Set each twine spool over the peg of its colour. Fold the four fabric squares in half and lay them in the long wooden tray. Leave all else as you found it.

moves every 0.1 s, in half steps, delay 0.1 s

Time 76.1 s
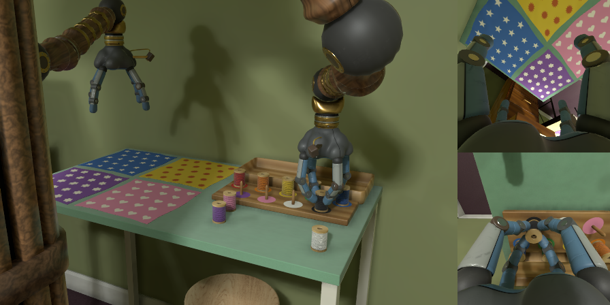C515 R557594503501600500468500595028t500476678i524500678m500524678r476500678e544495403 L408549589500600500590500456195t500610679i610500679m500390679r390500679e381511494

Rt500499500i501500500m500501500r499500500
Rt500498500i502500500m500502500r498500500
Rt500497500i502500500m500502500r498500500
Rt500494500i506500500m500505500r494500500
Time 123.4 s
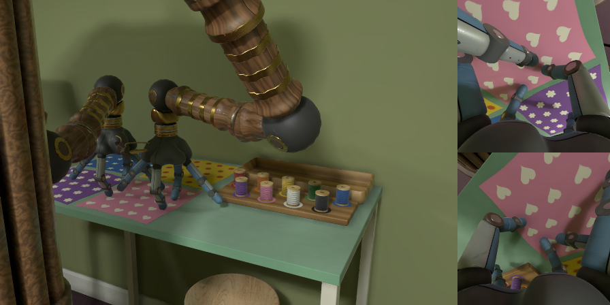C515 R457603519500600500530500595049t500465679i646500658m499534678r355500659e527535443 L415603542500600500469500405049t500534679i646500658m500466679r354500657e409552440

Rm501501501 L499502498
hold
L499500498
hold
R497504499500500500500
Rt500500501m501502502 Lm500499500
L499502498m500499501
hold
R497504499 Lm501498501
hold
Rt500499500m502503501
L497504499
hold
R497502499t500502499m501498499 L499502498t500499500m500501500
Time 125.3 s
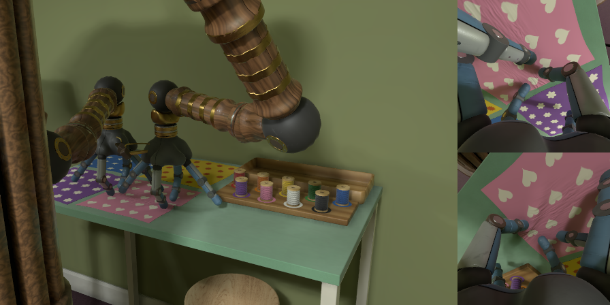C515 R457604519500600500530500595031t500474676i639500663m500524675r359500662e526535443 L415604542500600500469500405027t500525675i640500662m500478674r360500662e409552440

Rt500501500i492500505m500498500r508500506 Li492500505r508500506
Rt500502500i492500505r508500505 Lt500499500i492500505m500501501r508500505
Ri492500505m500498500r508500505 Lt500498500i492500505r508500505
Ri492500505r504500502 Li492500505m500502500r508500505
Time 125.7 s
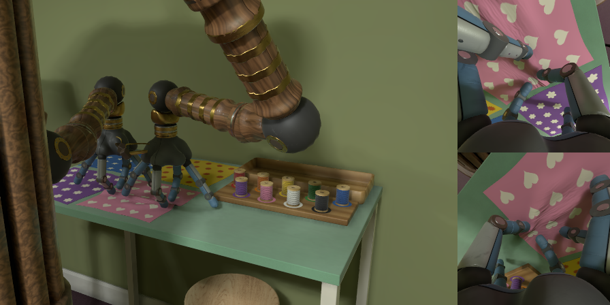C515 R457604519500600500530500595023t500477675i630500669m500520673r369500670e526535442 L415604542500600500469500405020t500522674i630500669m500482673r368500669e409552440

Rt500490504i518500487m500513506r482500486 Lt500511505i514500490m500485506r484500488
Ri519500486 Li516500489r484500489
Ri518500487r485500489 Li516500489r485500489
R499500498t500494502i507500494m500507502r493500494 Li509500493r492500493
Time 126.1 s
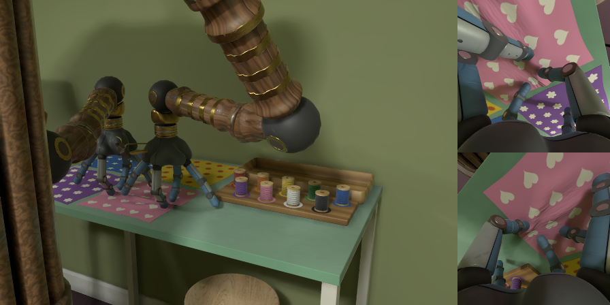C515 R457604519500600500530500595034t500473677i639500663m500526677r361500663e526535443 L415604542500600500469500405035t500528677i636500665m500474677r362500664e409552440

Rt500495502m501506502r498500498 Lt500503501i505500496
Rt500498501m500502501 Lt500501501m500499501
R500504500 L497504499t500497499i499500500m500504499r501500501
Rt500503499i497500503m500496498r498500498 L498504501t500494498i493500505m500508497r507500506
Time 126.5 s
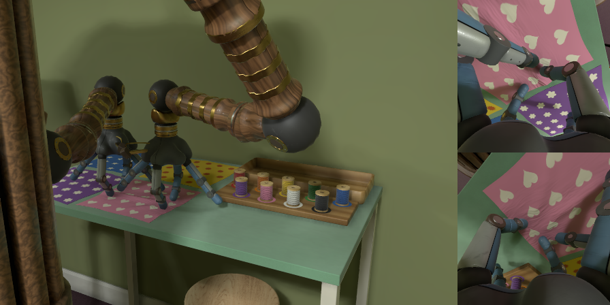C515 R457603519500600500530500595040t500470678i646500658m500529678r358500661e527535443 L415603542500600500469500405041t500530678i645500658m500470678r354500658e409552440

R500506500t500505498i492500506m500493497r502500502 Lt500493497i492500506m500509496
Rr506500505 L500504500i492500506r508500506
R501504502i492500506r508500506 Lt500505503i505500496m500494503r495500496
R499498498500500500500i492500506r508500506 L499500498t500508504i507500495r493500494
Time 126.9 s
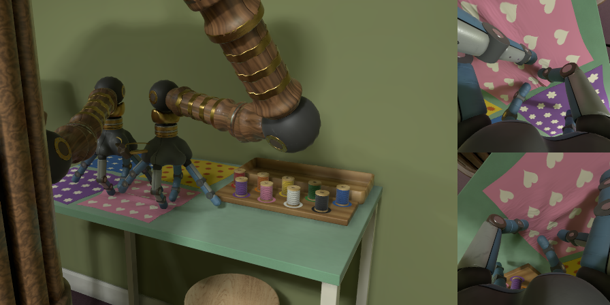C515 R457604519500600499530501595031t500473677i639500663m500524676r361500664e526535443 L415604542500600499469499405027t500524676i638500664m500477675r361500663e409552440

R499498498t500502500i492500505m500499500r506500504 Lt500509505
Ri492500505m500499500r505500503 Lt500509504i504500497m500494503
Ri492500505m500499500r503500502 Lt500509504m501494503r497500497
Rt500501500i492500504m500498500r505500503 Lt500509503
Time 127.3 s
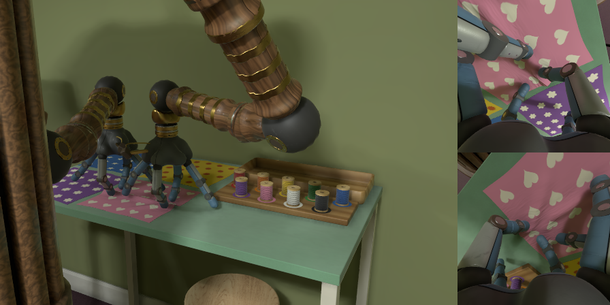C515 R457604519500600499530501595027t500475676i630500669m500522675r370500670e526535443 L415604542500600499469499405034t500527678i645500658m500473678r357500660e409552440

Rt500495503i508500495m500508504r494500495 Lt500509503m501494502
Ri520500486m500509504r483500486 L497504499t500509503
Lm501494502r496500496
Rt500495502r487500490
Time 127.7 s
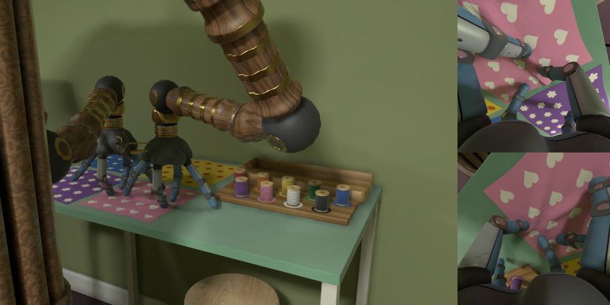C515 R457604519500600499530501595032t500474678i634500667m500526677r367500667e526535443 L415603542500600499469499405040t500530679i646500658m500471678r357500660e409552440

Rt500495501m500505501 Lt500507503m500495502
Rt500496501m500503501
R497504499m500503502
Rt500499501m500501501
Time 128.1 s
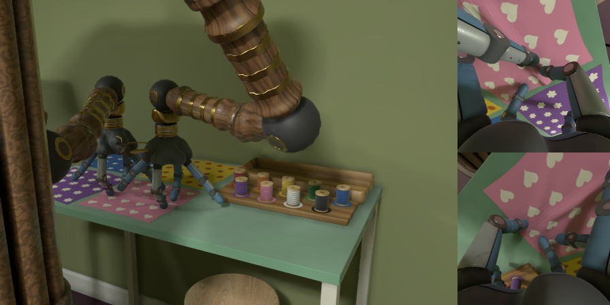C515 R457603520500600499530501595038t500471678i646500658m500528678r354500657e526535443 L415603542500600499469499405041t500531679i646500657m500470679r357500660e409552440

Rt500503499i497500503m500496499r503500503
R499506498t500505498i492500506m500494497r507500506
Rr507500506 Lm500495503
Ri492500506r508500507 Lt500506503
Ri492500506m500499500r508500506
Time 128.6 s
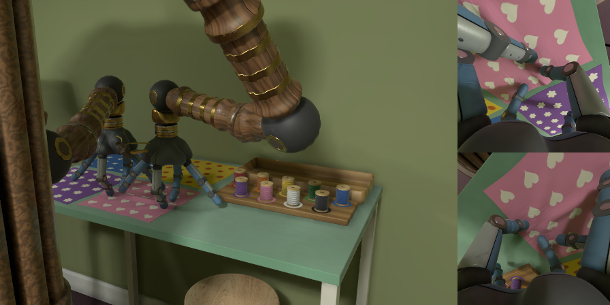C515 R457604519500600499530501595030t500474677i639500663m500524676r359500662e526535443 L415603542500600499469499405042t500531679i646500658m500470679r357500660e409552440

R499500498500500500500i492500505r508500506 L499500498t500505502
Ri492500505r506500504
Rt500501500i492500505m500499500r505500504 Lt500503501m499496501
R497498499i493500504r504500503 L497502499t500501501
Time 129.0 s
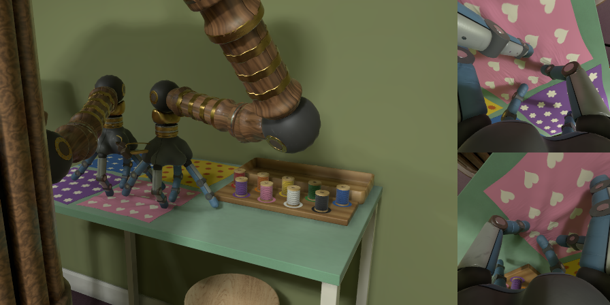C515 R457604519499600499530501595027t500475676i630500669m500523676r368500668e526535443 L415603542500600499469499405045t500534680i646500658m500469680r357500660e409552440

Ri494500504r504500502 Lt500501500
Ri495500503r499500499 Lt500500499m500498501
Rt500496502i522500485m500505503r483500486 Lt500497499m500501500r497500497
R500500500t500500502m500501503 L497504499t500492499m500507499
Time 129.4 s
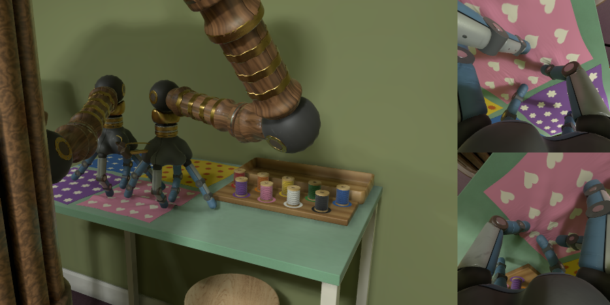C515 R457604519500600499530501595026t500476676i623500674m500522676r372500672e526535443 L415603542500600499469499405046t500534680i646500658m500468680r357500660e409552440

R500502500 L497506499t500493499m500507499
R499506498t500502501m500500502 Lt500493499m500507499
R499508498t500504501m500498502 L499508498t500494499m500506499
Lm500506500
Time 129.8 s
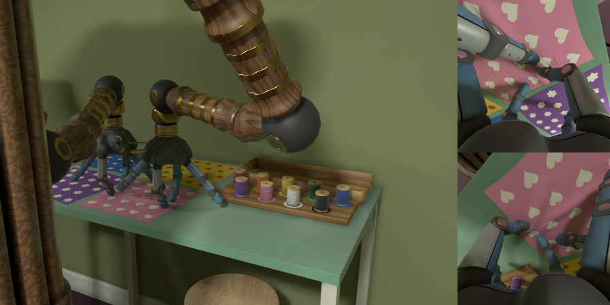C515 R457603519499600499530501595027t500476678i645500658m500522678r354500657e526535443 L415603542500600500469500405033t500526679i646500658m500474679r358500661e409552440

Rt500505500m500502501 Lt500495500
Rt500506499 Lt500496500m500505500
R499508498t500506499 Lt500496500m500506500
Rt500506499 Lt500495500
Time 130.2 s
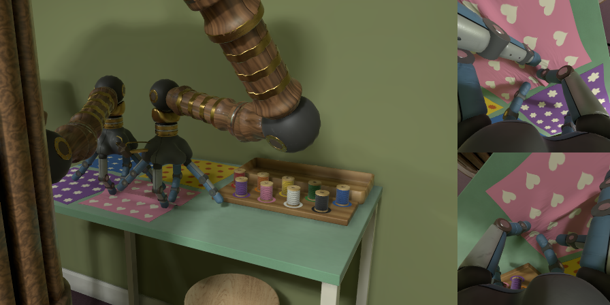C515 R457603519499600499530501595024t500479679i646500658m500522678r354500657e526535443 L415603543500600500469501405025t500521679i646500658m500476679r358500661e409552440

Rt500505500 L496506495t500495500m500507499
R500506500t500505500 Lt500495500m500507499
R500504500t500505500 Lt500494499m500507499
Rt500506499 Lt500494499
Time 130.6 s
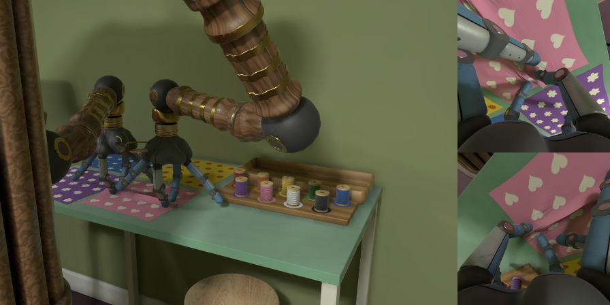C515 R457603519499600499530502595019t500484680i646500658m500523678r354500657e526535443 L415603542500600500469501405016t500516679i646500658m500480680r358500661e409552440

R500506500t500506499 L499504496t500494500m500507499
Rt500506499 Lt500496500m500503499
Rt500505500 L497506497t500496500m500501499
Rt500505500 Lt500496500
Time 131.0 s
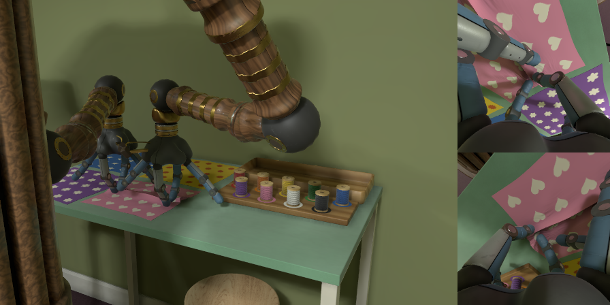C515 R457603519499600499530502595012t500490679i646500658m500522678r354500657e526535443 L415603543500600500469500405005t500509679i646500658m500484680r358500661e409552440

Rt500505501 Lt500496501
Rt500506500 Lt500495501
Rt500505497i499500500m500495498r502500502 Lt500496500m500504498r497500497
Rt500506495i495500504m500491496r505500505 Lt500496497i497500503m500510496r499500499
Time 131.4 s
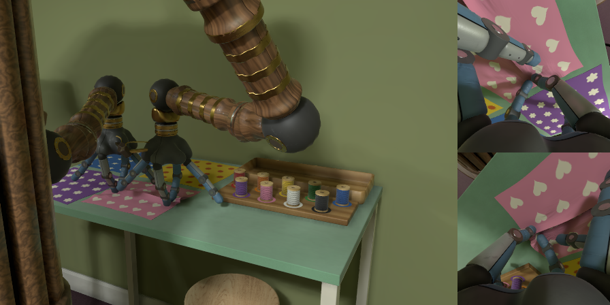C515 R457603519499600499530502595009t500494681i646500658m500524679r354500657e526535443 L415603542500600500469500405001t500504680i646500658m500483679r358500661e409552440

Ri492500507r508500506 Lt500496496i493500506r504500503
Ri492500506r508500506 Li492500506m500508497r506500504
Ri492500506r508500506 Lt500496497i492500506r506500504
R497504497i492500506r508500506 L499502498i492500506r502500502
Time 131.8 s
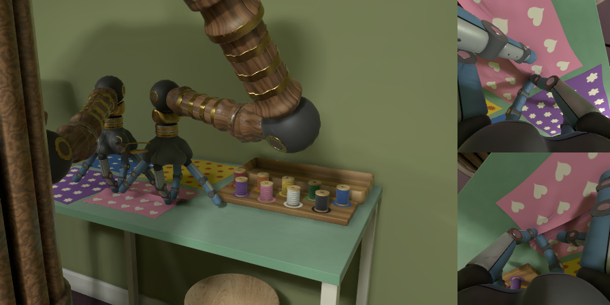C515 R457604520500600499530501595001t500499676i637500665m500520677r362500664e526535443 L415603542500600499469499405000t500504678i639500664m500489678r366500668e409552440

Ri492500505r508500505 Li492500506r499500499
R499506496i492500505r508500505 Li492500505r498500498
Rr508500505 L500504500i493500505
Ri494500503r507500504 Li494500503r504500502
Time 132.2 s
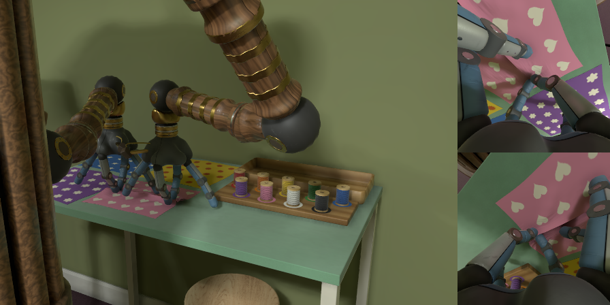C515 R457604520500600499530501595001t500499676i629500670m500519677r371500670e526535442 L415603542500600499469499405000t500504678i631500669m500489678r368500669e409552440

Ri494500503r507500504 Li494500503r506500504
Li497500501r507500504
Li496500502r506500503
hold
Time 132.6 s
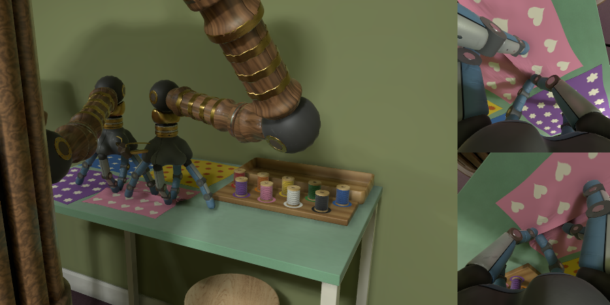C515 R457604520500600500530501595001t500499676i622500674m500520677r378500674e526535442 L415603542500600499469499405000t500504678i624500673m500489678r373500672e409552440

Lr504500502
Rt500502499m500494498 Lm500506497r502500501
Rt500506497i501500500m500488495r498500499 Lt500491495i501500499m500512493r500500501
Rt500511493i499500500m500481490r499500500 Lt500486491i499500500m500519488r501500500
Ri497500502r502500501 Lt500485491i498500501r503500501
R499504496i495500502m500481489r505500502 Li496500502m501519488r503500501
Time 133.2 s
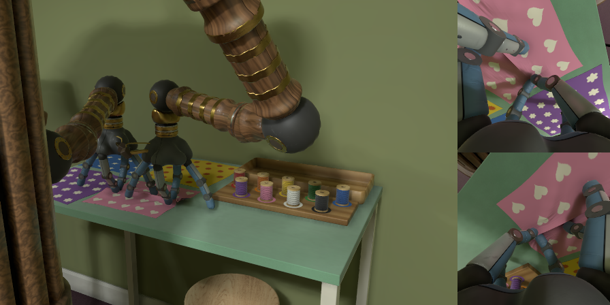C515 R457604520500600500530500595000t500500676i622500674m500519677r378500674e526535442 L415603542500600499469499405000t500504678i621500674m499489677r378500674e409552440

R499502496i496500502 L497502499i496500502r504500502
R499500496i496500502r504500502 L497500499i496500502
R499498496 L499496498
R499494496 L499492498r502500501
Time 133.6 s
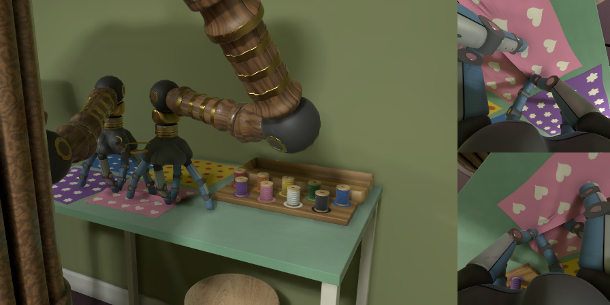C515 R457604519500600499530501595000t500500676i617500676m500519677r383500676e526535442 L415603542500600499469499405000t500503678i617500676m499489677r382500676e409552440

R497488499 L499488498
R497484499 L497486499
R499482498 L497482499
R499478498 L499478498e519492505
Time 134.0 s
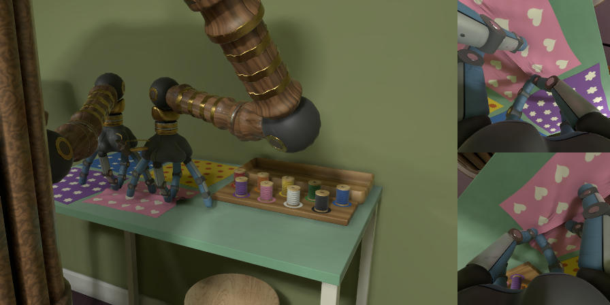C515 R457601519500600499530501595000t500500676i616500677m500519677r384500677e526535443 L415601542500600500469500405000t500503678i616500677m499489677r384500677e409552441

R500476500 L499476498e530486505
R499474498 L499474498t500487491e530486505
R499472498 L499474498e528486506
R499474498 L499476498t500491493i494500502m501514491r506500502e526486507
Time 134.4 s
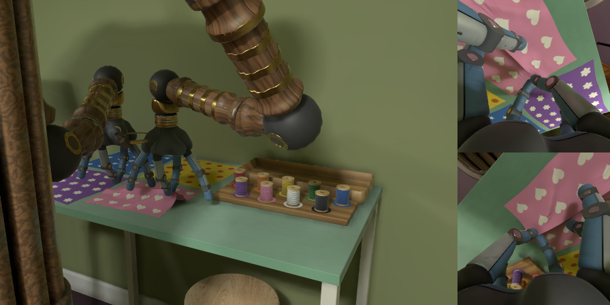C515 R457596519500600499530501595000t500500676i616500677m500519677r384500677e527534444 L415596542500600500469500405000t500503678i616500677m499489677r384500677e414549441

R497484499 L499482498t500498497i491500504m501504497r509500504e520490507
R497494499 Lt500501499i499500500m501500499r501500500
Li510500496r490500496
Li516500493r485500493
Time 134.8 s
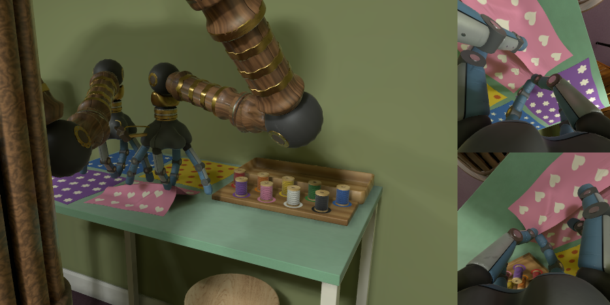C515 R457593519500600499530501595000t500500676i616500677m500519677r384500677e528533445 L415592542500600500469500405000t500505678i610500679m499489677r390500679e418547441

Li515500493r485500493
R499498498 Lt500502501i527500482m500498502r473500482
Lm500499502
L497498499m500500502
